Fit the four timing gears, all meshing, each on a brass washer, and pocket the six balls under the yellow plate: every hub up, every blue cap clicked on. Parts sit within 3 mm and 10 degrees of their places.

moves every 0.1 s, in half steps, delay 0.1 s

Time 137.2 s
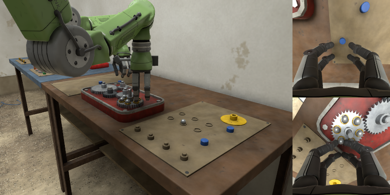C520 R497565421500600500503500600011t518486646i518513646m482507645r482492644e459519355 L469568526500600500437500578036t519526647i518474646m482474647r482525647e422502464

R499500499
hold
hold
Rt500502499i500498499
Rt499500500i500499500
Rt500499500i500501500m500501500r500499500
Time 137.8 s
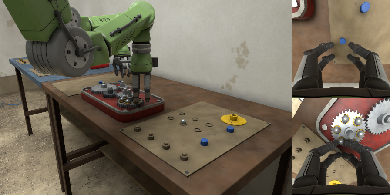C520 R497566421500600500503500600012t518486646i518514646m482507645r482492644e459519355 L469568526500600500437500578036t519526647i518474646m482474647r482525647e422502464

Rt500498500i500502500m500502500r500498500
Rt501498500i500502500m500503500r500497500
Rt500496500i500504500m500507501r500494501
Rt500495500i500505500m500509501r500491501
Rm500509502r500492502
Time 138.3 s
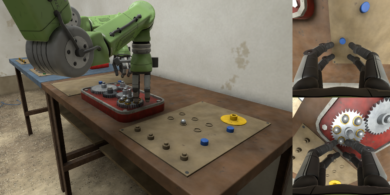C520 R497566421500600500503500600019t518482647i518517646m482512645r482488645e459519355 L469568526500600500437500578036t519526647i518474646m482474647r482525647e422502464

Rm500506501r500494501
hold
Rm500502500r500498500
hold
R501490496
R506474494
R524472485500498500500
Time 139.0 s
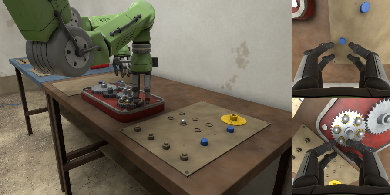C520 R497565421500600500503500600025t518479647i518520646m482520646r482480646e459519355 L469568526500600500437500578036t519526647i518474646m482474647r482525647e422502464

R554486467500494500500
R584506452499488501500
R604518443500484500500
R610524441499484499500
R607526441499484499500
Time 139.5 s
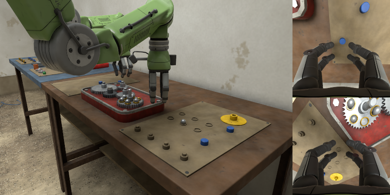C520 R515564411499600501494499600025t518479647i518520646m482520646r482480646e464517356 L469568526500600500437500578036t519526647i518474646m482474647r482525647e422502464

R590522449499486499500
R564514463500490497500
R537508478
R514504489
hold
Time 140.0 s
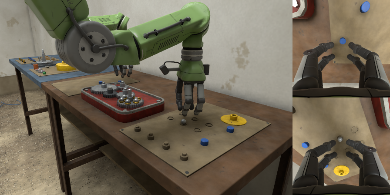C520 R533568401500600500485500599025t518479647i518520646m482520646r482480646e470517357 L469568526500600500437500578036t519526647i518474646m482474647r482525647e422503464

hold
hold
hold
R500516500
R499532499
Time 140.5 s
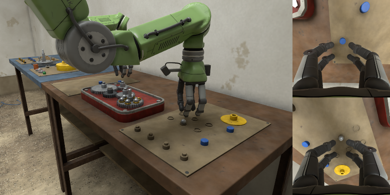C520 R533568401500600500485500599025t518479647i518520646m482520646r482480646e470517357 L469568526500600500437500578036t519526647i518474646m482474647r482525647e422502464

R499536499
R499528499
R499518499
R500512497
hold
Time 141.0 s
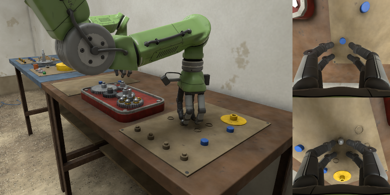C520 R533576402500600500485500599025t518479647i518520646m482520646r482480646e470518357 L469568526500600500437500578036t519526647i518474646m482474647r482525647e422502464

hold
R497502497m500501501
Rt500503500i500498500m500499501r500502500
Rt500505500i500495500m500493501r500504500
Rt500505500m500496500
Rt500505500i500495500m500495500r500504500
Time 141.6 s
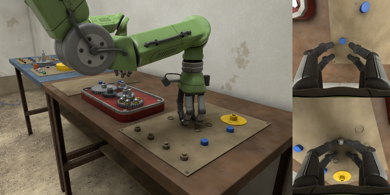C520 R533576402501600501485500599019t518483647i518518647m482519647r482482646e470518357 L469568526500600500437500578036t519526647i518474646m482474647r482525647e422502464

Rt500505500i500495500m500494499r500504500
Rm500495500r500504500
Rt500501500i500498500m500499500r500500501
Rt500504498i500493497m500496498r500504498
Rt500507496i500488495m500492496r500508496
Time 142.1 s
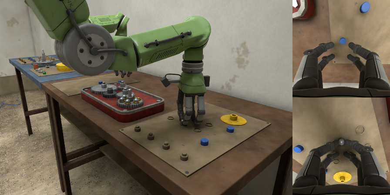C520 R533577401500600500485500599013t518486647i518515647m482513646r482486647e470518357 L469568526500600500437500578036t519526647i518474646m482474647r482525647e422502464

Rt500507497
Rt500508497m500494498r500506498
R499496499
R497482500m500498500r500502500
R493466504500498500500
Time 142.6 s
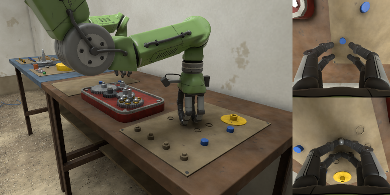C520 R533576401500600500485500599011t518487646i518514646m482507644r482493644e470518357 L469568526500600500437500578036t519526647i518474646m482474647r482525647e422502464

R476450518500496500500
R454444536500494500500
R431450553500490500500
R417462564500486500500
R408474572500486503500
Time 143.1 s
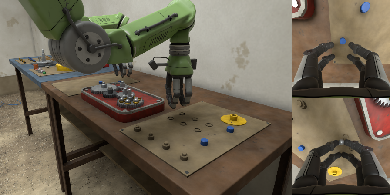C520 R522564410501600500479500598011t518487646i518514646m482507644r482493644e467517358 L469568526500600500437500578036t519526647i518474646m482474647r482525647e422502464

R407482574500486503500
R414488567501488501500
R424490557501488501500
R441492543501492501500
R461494529501494501500
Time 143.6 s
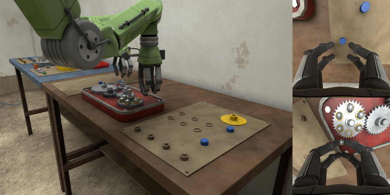C520 R501561427501600500468500595011t518487646i518514646m482507644r482493644e463516362 L469568526500600500437500578036t519526647i518474646m482474647r482525647e422502464

R480496514
hold
hold
hold
hold
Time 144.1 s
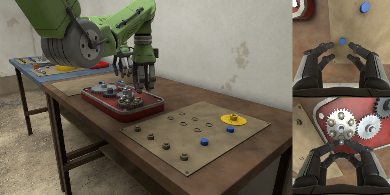C520 R498560430500600500467500594011t518487646i518514646m482507644r482493644e463516363 L469568526500600500437500578036t519526647i518474646m482474647r482525647e422502464

R500508497
R500516497
R499520499
R499518499
R499516496
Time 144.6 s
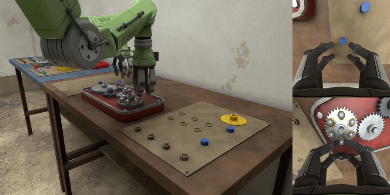C520 R498563430500600500467500594011t518487646i518514646m482507644r482493644e462517363 L469568526500600500437500578036t519526647i518474646m482474647r482525647e422502464

R500510497
hold
R499502499
hold
hold
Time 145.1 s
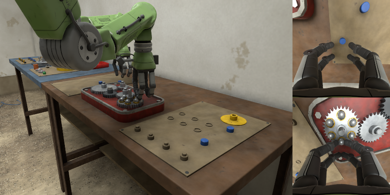C520 R498566430500600500467500594011t518487646i518514646m482507644r482493644e462517362 L469568526500600500437500578036t519526647i518474646m482474647r482525647e422502464

R500498497
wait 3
Rt500504499i500494499m500499500r500501500
Rt500499500i500499500m500499500r500501500
Ri500501500m500501500r500499500
Rt500498500i500502500m500502500r500498500
Rt500498500m500503500r500497500
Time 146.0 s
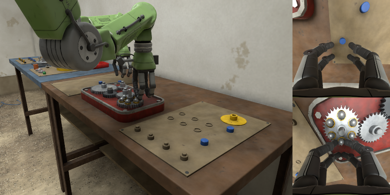C520 R498566430500600500467500594014t518485647i518516647m482507644r482492644e462517362 L469568526500600500437500578036t519526647i518474646m482474647r482525647e422502464

Rt500497500i500503500m500503500r500497500
Rt500495499i500504499m500509501r500492501
Rt500496500m500509502r500491502
Ri500502500m500508502r500492502
Rm500505501
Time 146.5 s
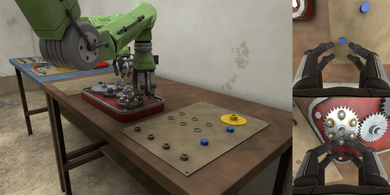C520 R498566430500600500467500594024t518480647i518520646m482517646r482482646e462517362 L469568526500600500437500578036t519526647i518474646m482474647r482525647e422502464

Rr500497501
hold
R499492499
R499484499
R500474497
R500464497
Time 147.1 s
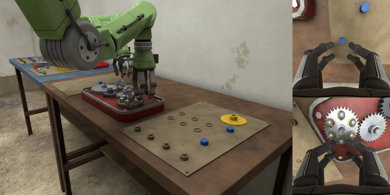C520 R498564430500600501467499594025t518479647i518520647m482520646r482480647e462517363 L469568526500600500437500578036t519526647i518474646m482474647r482525647e422502464

R499460499
R499466499
R499480499
R500492497
hold
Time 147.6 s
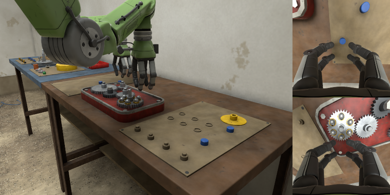C520 R498556430500600501467499594025t518479647i518520647m482520646r482480647e463515364 L469568526500600500437500578036t519526647i518474646m482474647r482525647e422502464

R500498497
hold
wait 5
R499500496
hold
hold
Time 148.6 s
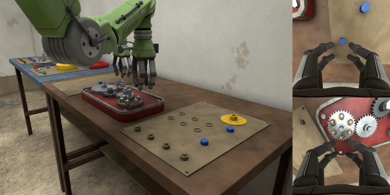C520 R498556430500600500467500594025t518479647i518520647m482520646r482480647e463515364 L469568526500600500437500578036t519526647i518474646m482474647r482525647e422502464

hold
R518502493500498500500t500495500i500505500m500506501r500495500
R541504488500496500500r500494500
R568510481500492500500i500505500m500505500
R589512474500488500500
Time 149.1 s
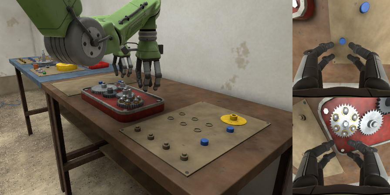C520 R503557428500600500465500594033t518475647i518524647m482525647r482475647e464515364 L469568526500600500437500578036t519526647i518474646m482474647r482525647e422502464

R605514470500486500500
R612516469500486497500
R614516468500484497500
R614516468500484497500
R614514468501484499500
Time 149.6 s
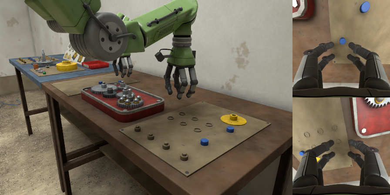C520 R531562421499600500453500588035t518475647i518526647m482526646r482474647e475513368 L469568526500600500437500578036t519526647i518474646m482474647r482525647e422503464

R614516468501484499500
R614514468500484497500
R612514469500486497500
R605512470500486497500
R591512473500488497500
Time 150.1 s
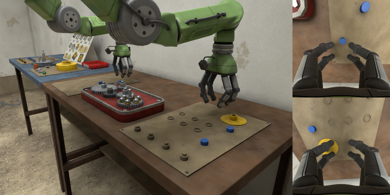C520 R563567413499600500441499580035t518475647i518526647m482526646r482474647e497503372 L469568526500600500437500578036t519526647i518474646m482474647r482525647e422503464

R567508480500492497500
R544504488
R521500493500498497500
hold
hold
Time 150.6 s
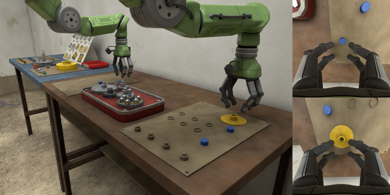C520 R573568409499600500437500578035t518475647i518526647m482526646r482474647e506497373 L469568526500600500437500578036t519526647i518474646m482474647r482525647e422503464

R497498500501500499500
hold
hold
R499498499
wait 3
R497498500
hold
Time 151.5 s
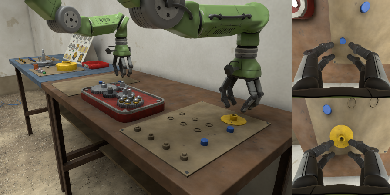C520 R573568410500600500437500578035t518475647i518526647m482526646r482474647e505497373 L469568526500600500437500578036t519526647i518474646m482474647r482525647e422503464

R497498500
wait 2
R496512499
R496528499
R496534499
R499524501
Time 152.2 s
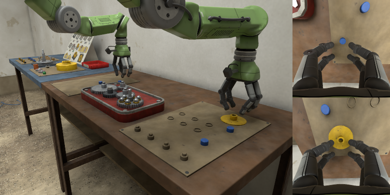C520 R573571410500600500437500578035t518475647i518526647m482526646r482474647e505497374 L469568526500600500437500578036t519526647i518474646m482474647r482525647e422503464

R499518499
R499510499
hold
hold
Rt500503500i500497500m500498500r500503500
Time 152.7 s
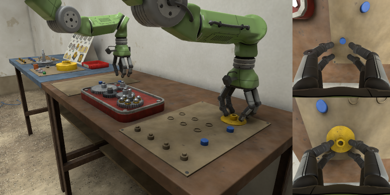C520 R573576410500600500437500578035t518475647i518526647m482526646r482474647e506496374 L469568526500600500437500578036t519526647i518474646m482474647r482525647e422503464

Rt500509500i500491500m500492500r500509500
Rt500513500i500487500m500488500r500512500
Rt500511500i500488500m500488500r500513500
Rt500500499i500494500m500495500r500506500
Rt500498499i500499499m500495500r500505500
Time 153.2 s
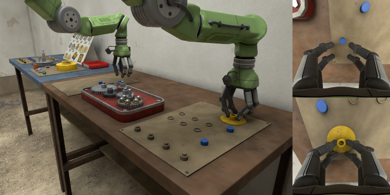C520 R573576410500600500437500578018t518484648i518518648m482514647r482486647e506496374 L469568526500600500437500578036t519526647i518474646m482474647r482525647e422503464

Rt500508497i500491496m500496498r500505497
Rt500514496i500486494m500490495r500511495
Rt500517494i500481492m500486493r500514493
Ri500480492m500489495
hold
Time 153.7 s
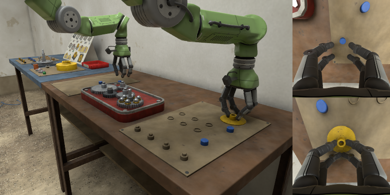C520 R573576410500600500437500578016t518485647i518517647m482507643r482495643e506496374 L469568526500600500437500578036t519526647i518474646m482474647r482525647e422503464

hold
R492482500
R482466501
R453454509500502500500
R422454514500506500500
R396458520500508500500
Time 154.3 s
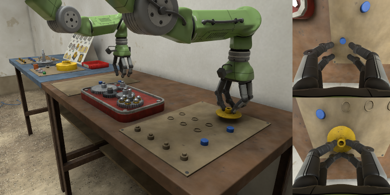C520 R565568412501600500439500579016t518485647i518517647m482507643r482495643e497503372 L469568526500600500437500578036t519526647i518474646m482474647r482525647e422503464

R384460524499508501500
R379464525500508503500
R381464527500508503500
R382464525500508503500
R381464524499510501500
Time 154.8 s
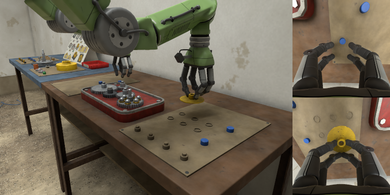C520 R538559418501600501444500583016t518485647i518517647m482507643r482495643e481510368 L469568526500600500437500578036t519526647i518474646m482474647r482525647e422503464

R379464525500510503500e446514488
R379464525500508503500e455510491
R379466525500508503500e459502492
R382470525499508504500e461484488 Le503494503
R391482523499508504500e465478487 Le501500501
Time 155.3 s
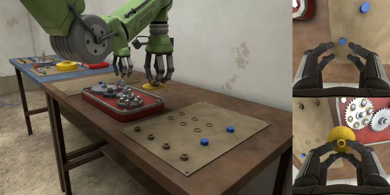C520 R505550425501600501451500587016t518485647i518517647m482507643r482495643e465513363 L469568526500600500437500578036t519526647i518474646m482474647r482525647e422502464

R404496518499508501500e470482487 Le501504501
R433512512
R462522507
R484518501
hold
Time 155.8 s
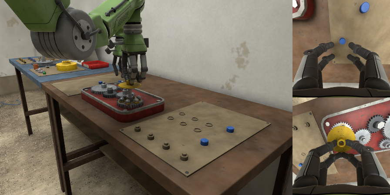C520 R490552428501600500455501589016t518485647i518517647m482507643r482495643e460512361 L469568526500600500437500578036t519526647i518474646m482474647r482525647e422503464

R500500497501500501500
hold
hold
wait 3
R501498499
hold
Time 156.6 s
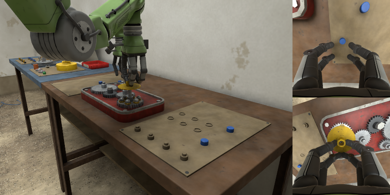C520 R490553428500600500455500589016t518485647i518517647m482507643r482495643e460512360 L469568526500600500437500578036t519526647i518474646m482474647r482525647e422503464

R500500497
hold
hold
R500500497 L497514500
R500504497 L497530503
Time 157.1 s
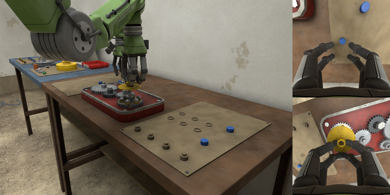C520 R490553428500600500455500589016t518485647i518517647m482507643r482495643e460512360 L469568526500600500437500578036t519526647i518474646m482474647r482525647e422503464

R500508497 L496534501
R500510497 L500526500
R500512497 L500518497
R500514497 L500510497
R497522497
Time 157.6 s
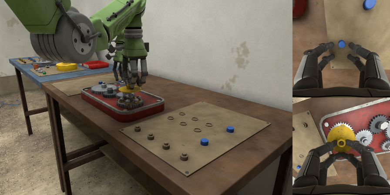C520 R490555428500600500455500589016t518485647i518517647m482507643r482495643e460513360 L469576527500600499437500578036t519526647i518474646m482474647r482525647e423502465

R497526497 Lt500497500i500502500m500503500r500497500
R499522496 Lt500491500i500508500m500509500r500491500
R500512497 Lt500488500i500512500m500512500r500488500
Lt500489500i500512500m500512500r500488500
Lt500494500i500505500m500506500r500494500
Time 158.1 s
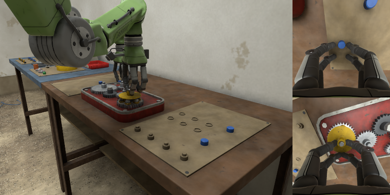C520 R490561428500600500455500589016t518485647i518517647m482507643r482495643e459515359 L469576527500600500437500578018t519516647i518482647m482483647r482516647e423502465

Lt500498499m500502499r500498499
Lt500494497i500509496m500506497r500494497
Lt500490495i500516493m500511494r500488494
Lt500487495i500518492m500514494r500486494
Lm500509496
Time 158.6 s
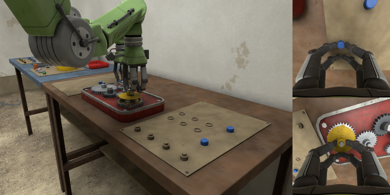C520 R490561428500600500455500589016t518485647i518517647m482507643r482495643e459515359 L469576527500600500437500578015t519514647i518483647m482492644r482507644e423502465

Lt500487495i500518493m500509497
Lt500489496i500515495m500506498r500494498
Lt500493497i500510497m500501500r500499500
Rt500510496i500484494m500494497r500506497 L499496496t500494498i500509497m500499500r500501500
Rt500504499i500495498m500498499r500502499 L500480492
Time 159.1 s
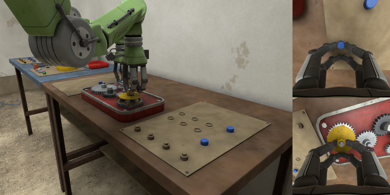C520 R490561428500600500455500589016t518485647i518517647m482507643r482495643e459515359 L469576527500600500437500578015t519514647i518483647m482494644r482506644e423502465

Rt500499500i500501500m500501500r500499500 L502460482r500499500
Rt500499500i500501500m500501500r500499500 L508448451501502501500t500493497m500502499r500498499
R500494497t500498500i500501500m500502500r500498500 L514446414t500491497i500512496m500504499r500496499
R500478494t500498500i500502500m500502500r500498500 L519452387500504500500t500490496i500513495m500505498r500495498
R506462489t500495500i500505500m500507501r500492501 L520458374499506501500i500515494m500506497r500494497
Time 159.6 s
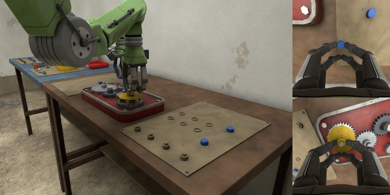C520 R490561428500600500455500589021t518482647i518519648m482508644r482493644e459515359 L470567518500600501438499578015t519514647i518483647m482493644r482507644e421507457

R524456471500498500500t500492499i500508499m500514502r500485502 L523464369499506501500t500489495i500517493m500508496r500492496
R546464450500494500500i500505499m500514502r500485502 L524468370499504501500t500487495i500518493m500509496r500491496
R567484429499492501500 L523472377497504500500
R579502415499490501500m500505501r500494501 L518478390496504501500
R586516408499490499500m500503501 L514494417t500488495
